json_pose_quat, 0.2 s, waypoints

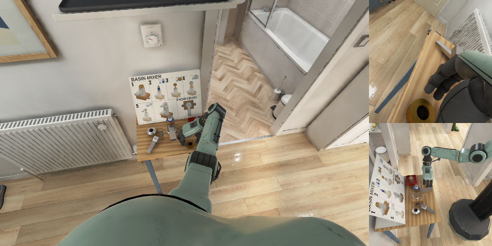R 536 -323 890, 0 0 -100, 43 90 0, 57, tips 20 18 149, 31 94 150, 8 94 150, -13 48 80. Camera 95 -36 1758, 53 -30 -80, -49 -87 0
{"arm": {"position": [0.536, -0.323, 0.890], "rotation": [0.000, 0.218, 0.976, -0.001], "gripper": 0.057, "thumb": [0.020, 0.018, 0.149], "index": [0.031, 0.094, 0.150], "middle": [0.008, 0.094, 0.150], "ring": [-0.013, 0.048, 0.080]}}

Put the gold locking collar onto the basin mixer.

{"arm": {"position": [0.536, -0.323, 0.878], "rotation": [0.001, 0.218, 0.976, -0.001], "gripper": 0.056, "thumb": [0.020, 0.019, 0.149], "middle": [0.009, 0.094, 0.150]}}
